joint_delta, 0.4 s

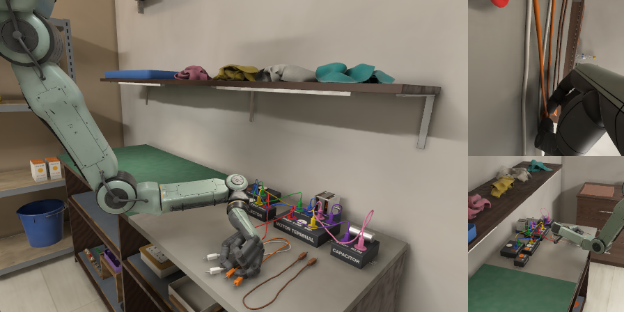R joints 23 17 76 117 103 -154, 389 -354 6, -80 -16 -57, 19 -98 0, 0, tips 22 43 127, 24 70 130, 8 52 77, -13 50 69. Torso joints 614. Base. Camera -25 -810 468, 65 72 -25, 75 -66 3

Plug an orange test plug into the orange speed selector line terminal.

R464456651516497536500t502512495i503487494m500502498r500502498 B500500500
